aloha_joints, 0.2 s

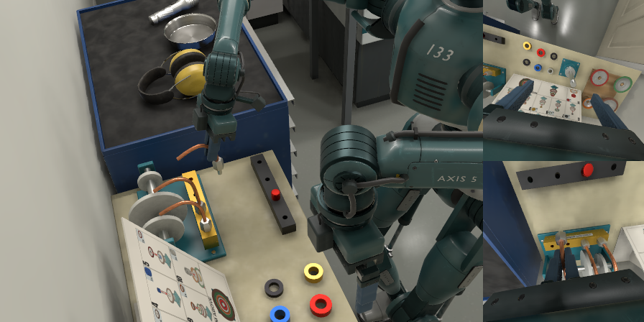R joints 96 36 -99 101 -99 77 -117, 510 -133 150, 25 1 -97, -6 100 0, 7. L joints -29 130 38 93 124 -90 26, 441 344 339, 0 0 -100, 0 100 0, 110. Torso joints 443. Base. Camera 653 725 997, -16 -68 -71, -94 33 -10
[-0.501, 2.266, 0.663, 1.620, 2.169, -1.579, 0.447, 1.00, 1.675, 0.633, -1.725, 1.766, -1.735, 1.344, -2.038, 0.07, 0.443, 0.000, 0.000, 0.000]

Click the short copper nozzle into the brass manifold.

[-0.501, 2.266, 0.663, 1.620, 2.169, -1.579, 0.446, 1.00, 1.655, 0.641, -1.726, 1.626, -1.738, 1.327, -2.096, 0.00, 0.443, 0.000, 0.000, 0.000]
